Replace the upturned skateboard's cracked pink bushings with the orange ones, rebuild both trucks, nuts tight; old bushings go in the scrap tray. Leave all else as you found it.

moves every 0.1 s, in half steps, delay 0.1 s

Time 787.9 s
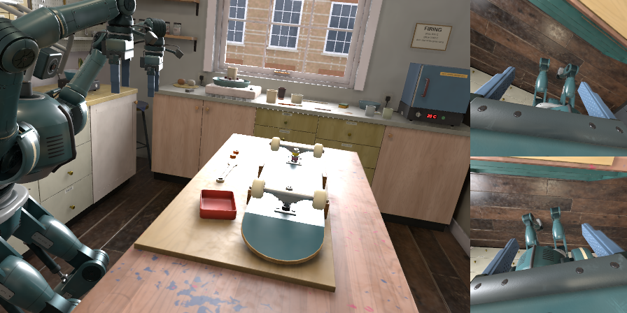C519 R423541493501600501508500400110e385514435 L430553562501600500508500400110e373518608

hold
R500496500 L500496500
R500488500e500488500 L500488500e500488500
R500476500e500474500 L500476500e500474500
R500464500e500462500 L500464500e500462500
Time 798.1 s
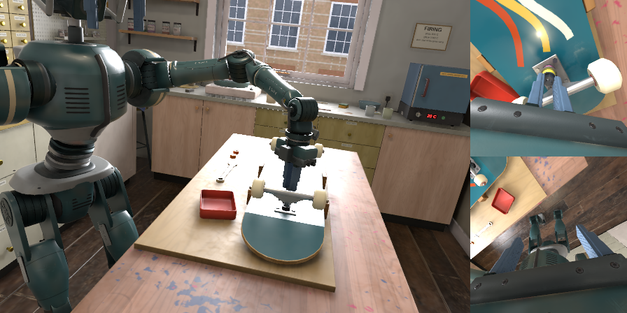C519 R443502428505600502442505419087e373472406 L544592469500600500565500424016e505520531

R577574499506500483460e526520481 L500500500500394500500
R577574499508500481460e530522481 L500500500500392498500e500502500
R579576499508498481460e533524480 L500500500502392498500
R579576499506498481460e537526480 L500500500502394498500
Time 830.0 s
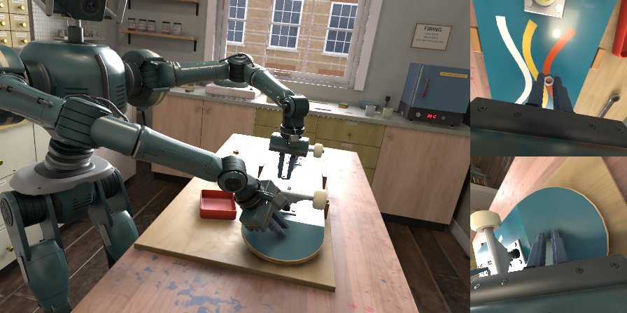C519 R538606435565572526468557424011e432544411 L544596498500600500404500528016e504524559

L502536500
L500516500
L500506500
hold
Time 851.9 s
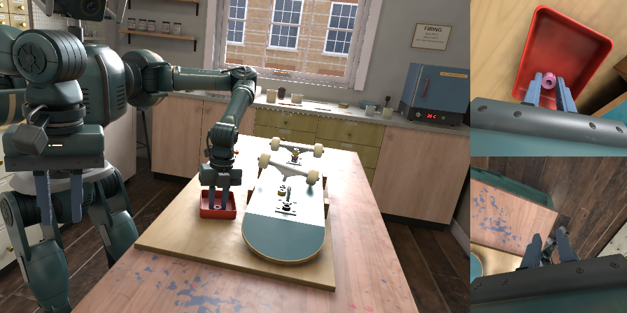C519 R444565358500600500407500463025e371508376 L496615472500600500597500524024e507533542

L500504500500500500509
hold
hold
L500496500
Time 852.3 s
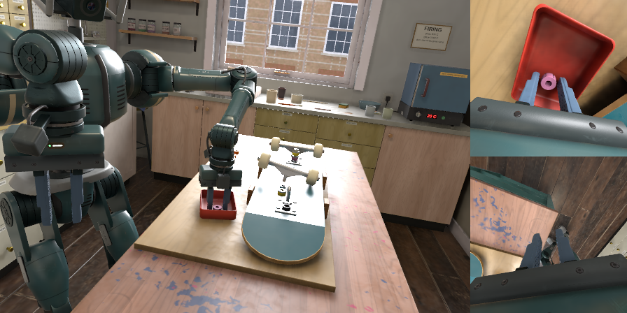C519 R444565358500600500407500463025e371508376 L496615472500600500597500524033e507533541

L500482500
L500466502
L501450506
L502442514500500500507
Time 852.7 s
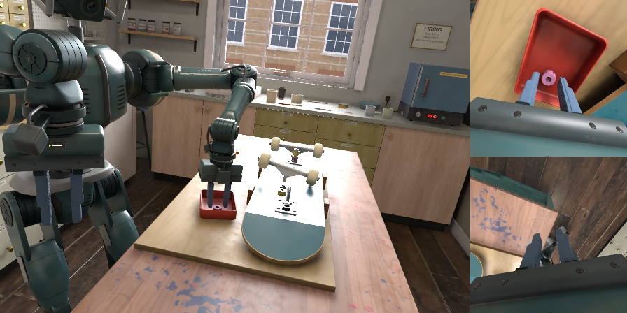C519 R444565358500600500407500463025e371508376 L496610473500600500597500524033e507531542

L503456539
L506478567500498502500
L509494592e483498591
L510498602500498500500
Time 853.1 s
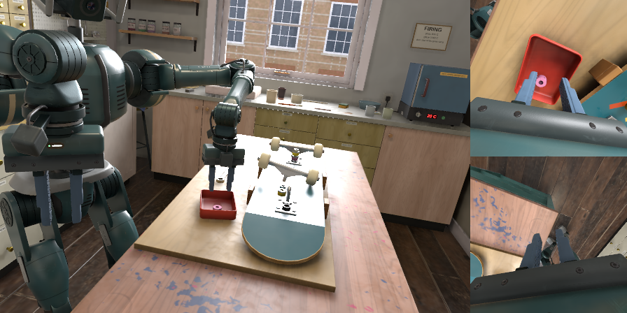C519 R444565358500600500407500463025e371508376 L497603483500600499597500525040e505528553

L510500606
L510502606502498500500
L510502606
L510500606
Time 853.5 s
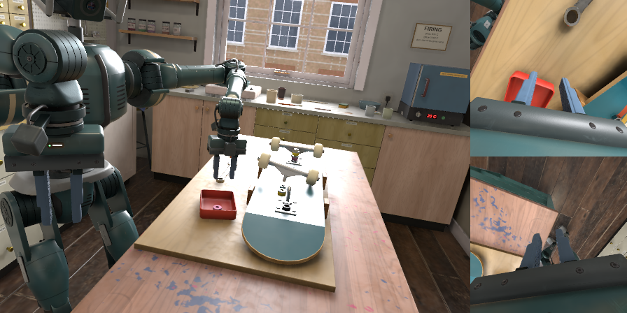C519 R444565358500600500407500463025e371508376 L499603505500600499596500526040e498530576

L510500606500498500500
L510500606
L512500606502498500500
L512500606502498500500
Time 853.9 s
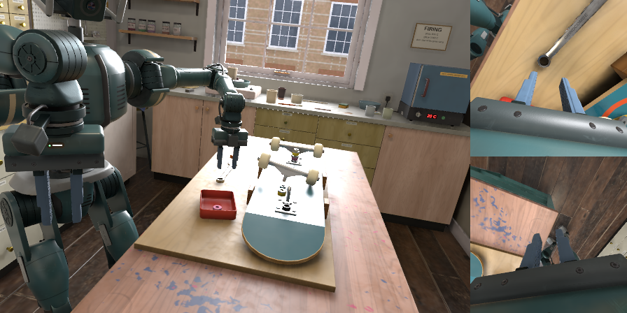C519 R444565358500600500407500463025e371508376 L501603528500600499596500527040e481538598

L512502606e405542557
L510502606500498500500e404540547
L510502604e409538535
L512500606502498500500
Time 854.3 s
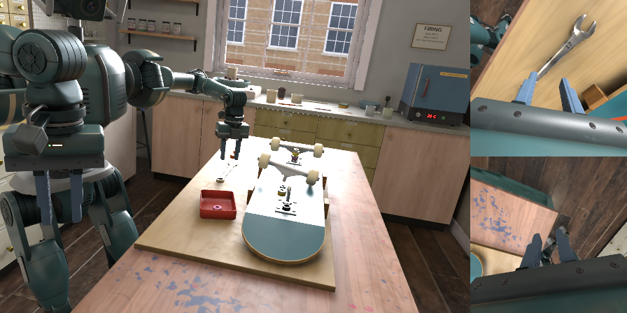C519 R444565358500600500407500463025e371508376 L503603551500600499596500529040e460546611

L512500606
L510500606e432518514
L510502604500498500500
L512504602
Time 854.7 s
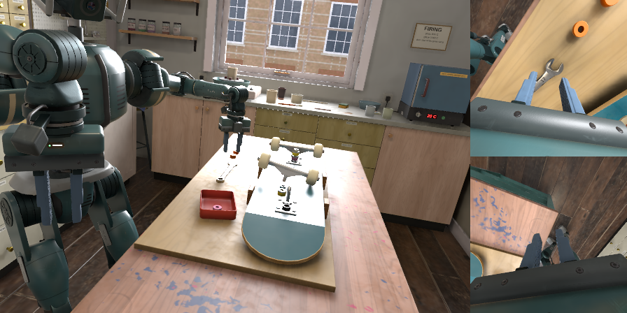C519 R444565358500600500407500463025e371508376 L504603571500600500596500529040e443551615

L511514596e463506504
L508526584502498500500
L506534553
L503534525
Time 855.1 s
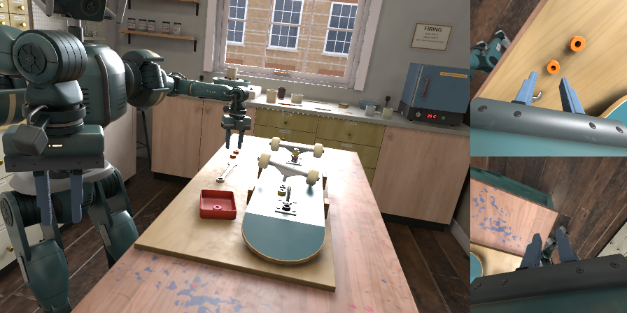C519 R444565358500600500407500463025e371508376 L506607593500600500595500531040e435553616

L501522506
hold
hold
hold
L500500500
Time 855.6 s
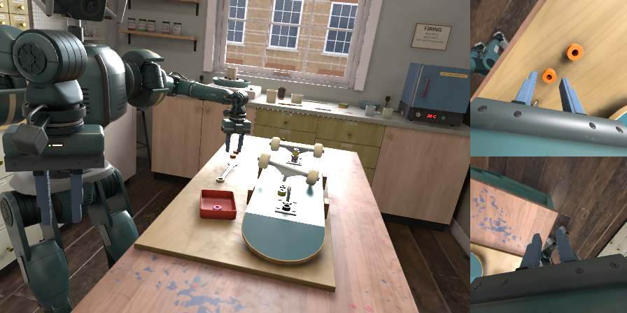C519 R444565358500600500407500463025e371508376 L506611594500600500595500531040e434553616

hold
hold
L498498500
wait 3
L502512498
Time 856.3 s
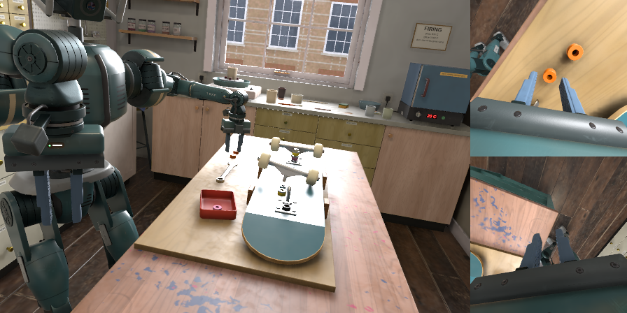C519 R444565358500600500407500463025e371508376 L506610594500600500595500531040e434553616

L504524498e504508498
L504528498
L502522500
L500512500
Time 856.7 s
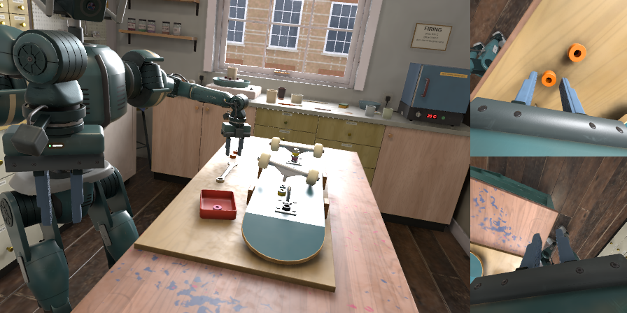C519 R444565358500600500407500463025e371508376 L507615594500600500595500531040e435554616

hold
hold
L500500500500500500460
hold
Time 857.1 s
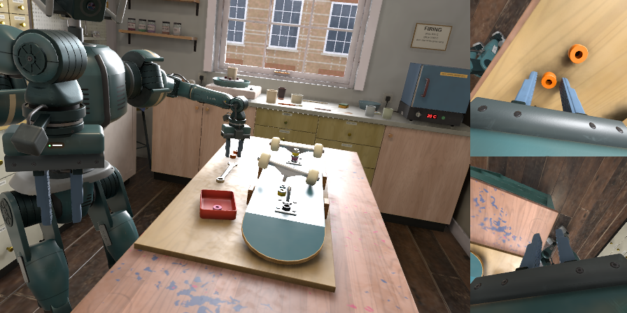C519 R444565358500600500407500463025e371508376 L507616594500600500595500531040e435553616

hold
hold
hold
hold
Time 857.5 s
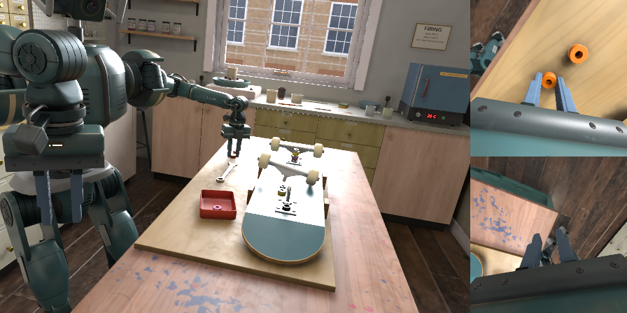C519 R444565358500600500407500463025e371508376 L507616594500600500595500531023e435553616

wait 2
L500482500
L500460500
L500432500e500496500
L502410498e502498500
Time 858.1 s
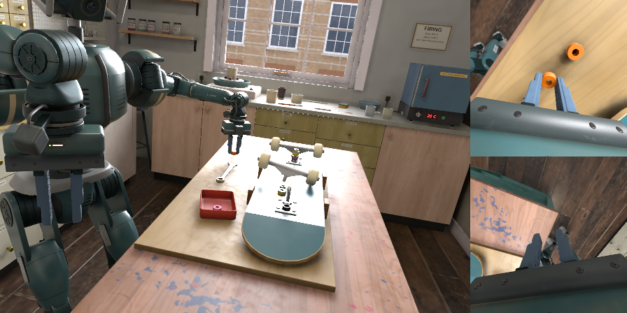C519 R444565358500600500407500463025e371508376 L507610594500600500595500531023e435553616

L503396492e510478503
L506394481e519450506
L513406455e540432503
L521424428e553434498
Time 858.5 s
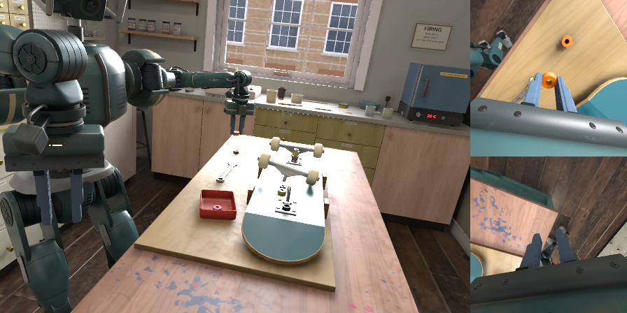C519 R444565358500600500407500463025e371508376 L508588591500600500595500531023e437548617

L527454407e568452490
L531478395
L531494391
L531500391
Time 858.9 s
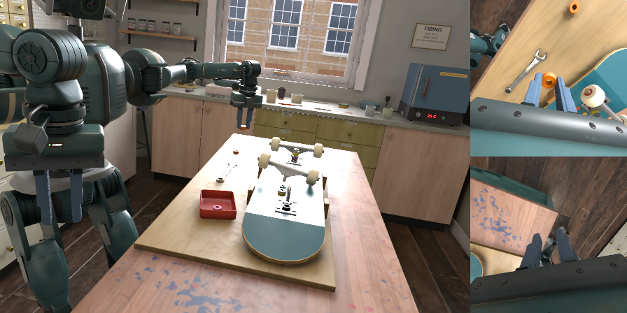C519 R444565358500600500407500463025e371507376 L514580571500600500595500531023e451537615

L531500391
L531500391
L531500391
L531500391
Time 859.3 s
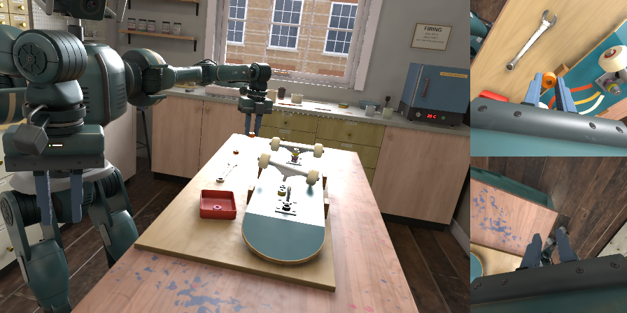C519 R444565358500600500407500463025e371507376 L521580548499600500595501531023e470536606

L529502391
L529502393500500498500
L531500393
Re500500502 L533498391e563494413
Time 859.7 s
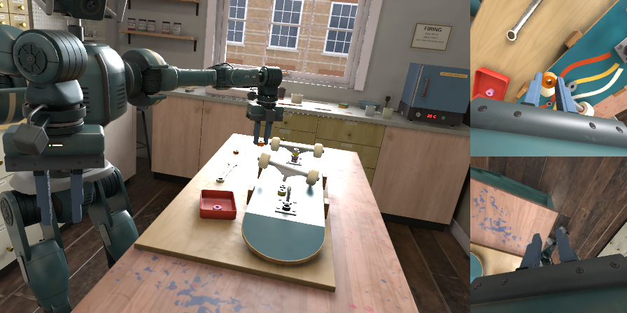C519 R444565358500600500407500463025e371507376 L526580528499600500595500531023e488537591

L531500391
L531498391
L529500393
L531500393
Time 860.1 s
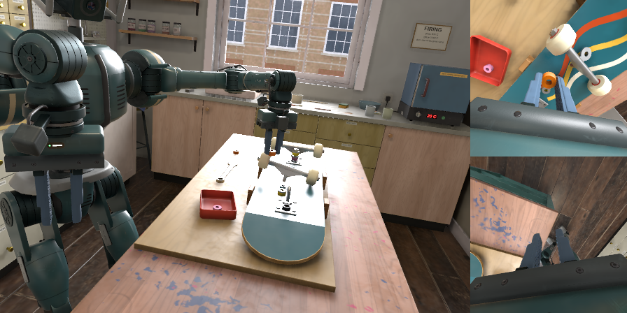C519 R444565358500600500407500463025e371507376 L534579502500600500595500531023e501536571

L531502391
L531502393
L528512403
L524524416
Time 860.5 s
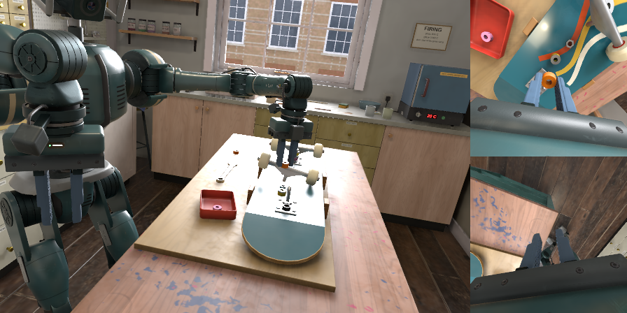C519 R444565358500600500407500463025e371507376 L541580479499600500595501531023e507536548

L516534448
L509536477
L505526495
L502510500
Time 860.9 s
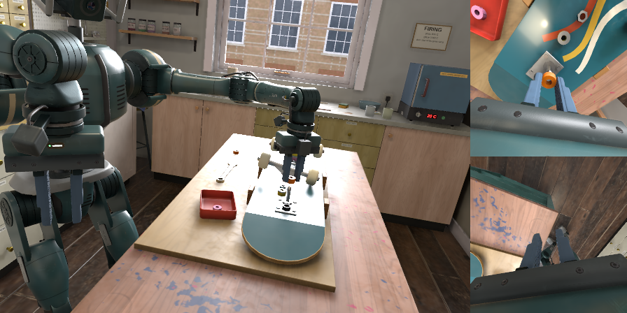C519 R444565358500600500407500463025e371507376 L544587469500600500595500531023e507538534

hold
hold
L500502502
L500506500
L500512500
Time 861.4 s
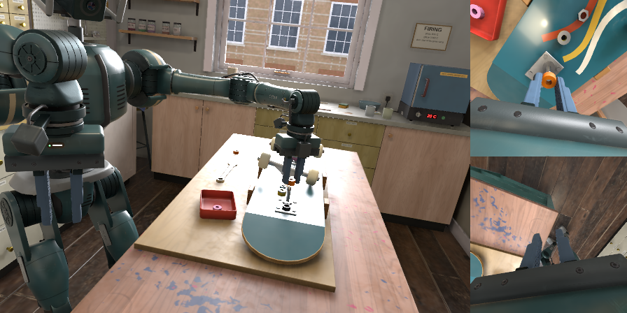C519 R444565358500600500407500463025e371507376 L544587469500600500595500531023e507538534

L500514500
L500518500
L500518500
L500514500
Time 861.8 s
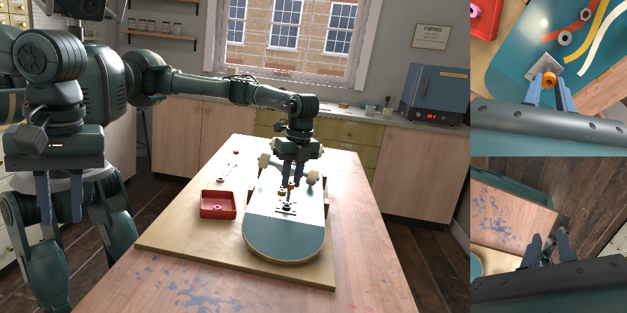C519 R444565358500600500407500463025e371507376 L544590469500600500595500531023e507540534

hold
hold
hold
L500516500
L500530500
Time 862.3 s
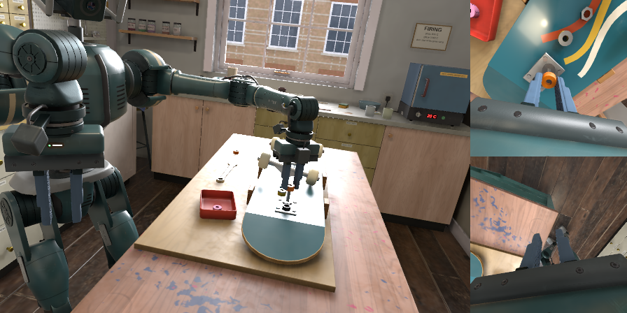C519 R444565358500600500407500463025e371507376 L544591469500600500595500531023e507540535

L500540500
L500542500
L500536500
L500526500
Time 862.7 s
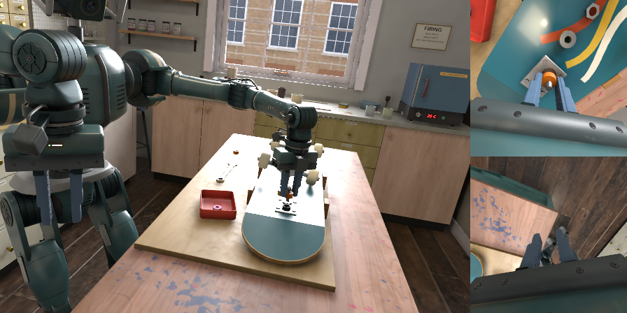C519 R444565358500600500407500463025e371507376 L544598469500600500595500531023e507543535

L500514500
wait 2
L500506500
L500502500500500500510
hold
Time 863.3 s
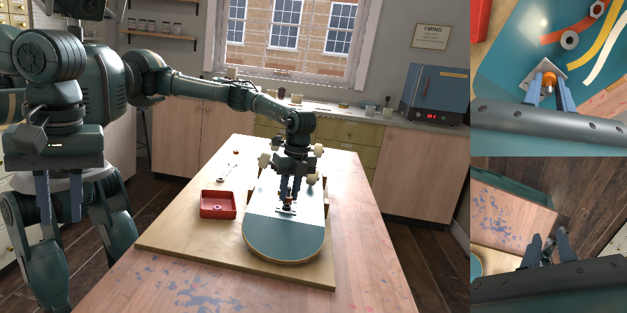C519 R444565358500600500407500463025e371507376 L544600469500600500595500531023e507544534

hold
hold
L500496500
L500482500
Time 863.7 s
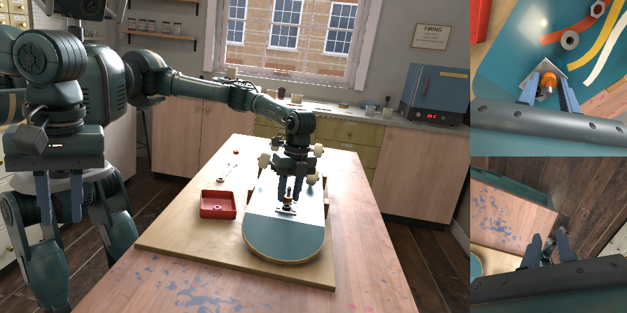C519 R444565358500600500407500463025e371507376 L544600469500600500595500531033e507544535

L500462500
L500440502500494502500
L501428508502488504500
L505440529501476510500
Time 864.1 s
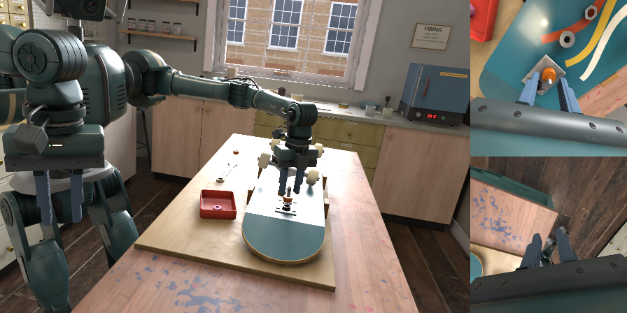C519 R444565358500600500407500463025e371507376 L544593469500600500595501533033e507541535

L508466553500466514500
L513488580498454518500
L517498597495448522500
L518502603495444524500
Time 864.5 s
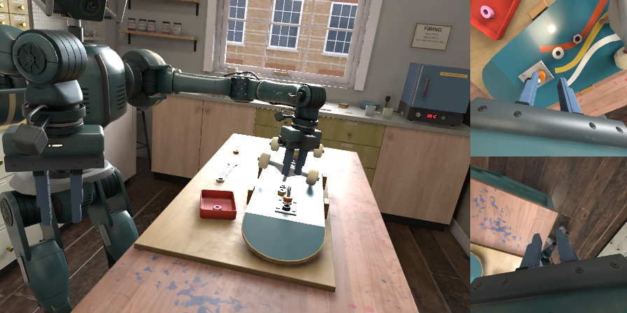C519 R444565358500600500407500463025e371507376 L545584480490600498584509554033e507538542

L518502601493444521500e491502579
L518500599492444519500
L519500597488446519500
L516504588488450517500
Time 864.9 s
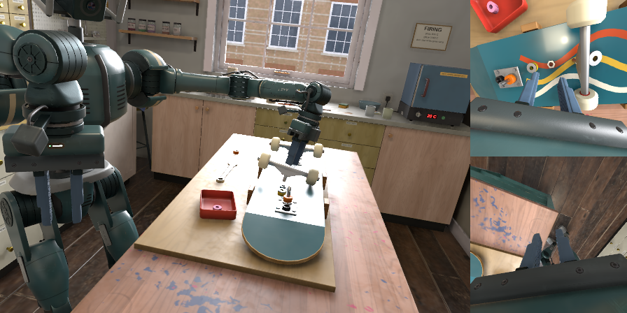C519 R444565358500600500407500463025e371508376 L549584501478596485552524582033e505539559

L513510574488456513500
L507520543491466509500
L500528516493476507500
L498520500
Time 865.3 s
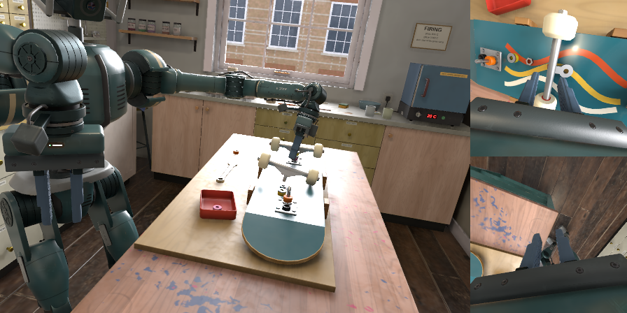C519 R444564358500600500407500463025e371507376 L551587517476592469521536591033e500542572

L498508500
hold
hold
L498510496
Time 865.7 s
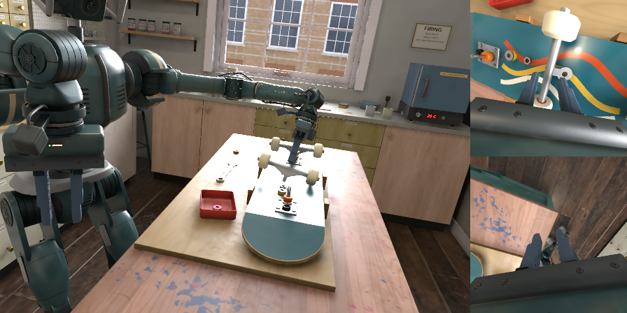C519 R444565358500600500407500463025e371507376 L551589517476591467516538591033e499543573

L495520491500498498500
L491530487
L491534489
L493530489
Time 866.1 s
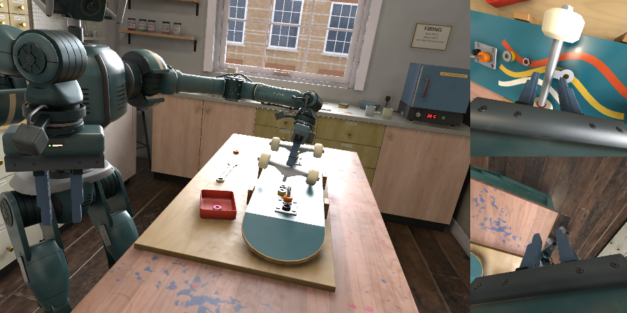C519 R444565358500600500407500463025e371507376 L550593515477591467516537591033e499544574

L495520493
L497508496
hold
hold
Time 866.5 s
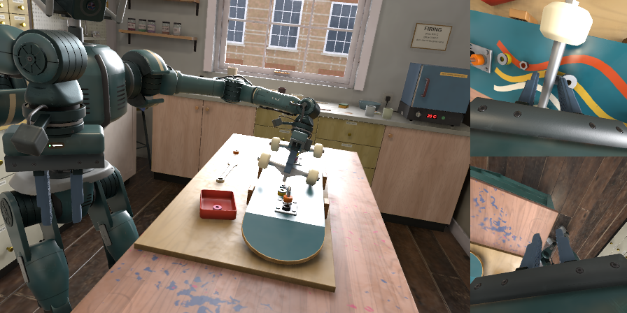C519 R444565358500600500407500463025e371507376 L549598514477591467516537591033e499545574

L500500500500500500467
hold
hold
hold
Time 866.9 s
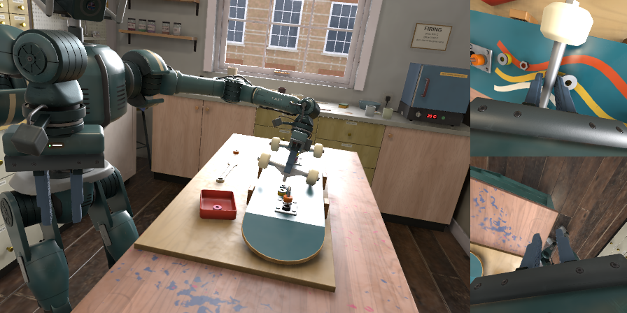C519 R444565358500600500407500463025e371507376 L549598514477591466516537591017e499545574

hold
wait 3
L502486500
L502468500502500498500
L500440496507500495500
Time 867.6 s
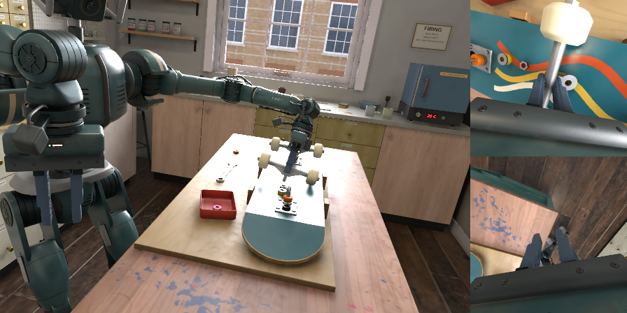C519 R444565358500600500407500463025e371508376 L549597514477591467515537591015e499545574

L499422492511502491500
L497422471513502490500
L494436447515500490500
L489462424516500488500
